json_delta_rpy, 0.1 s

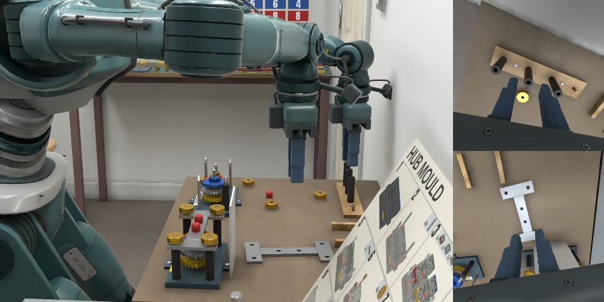R 428 -189 151, 0 0 -100, -5 -100 0, 20. L 590 89 87, 0 0 -100, 2 -100 0, 31. Base. Camera 248 -1188 485, 6 96 -28, 100 -7 -1

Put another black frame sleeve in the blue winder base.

{"left": {"position": {"x": 0.3, "y": 0.0, "z": -7.8}}}
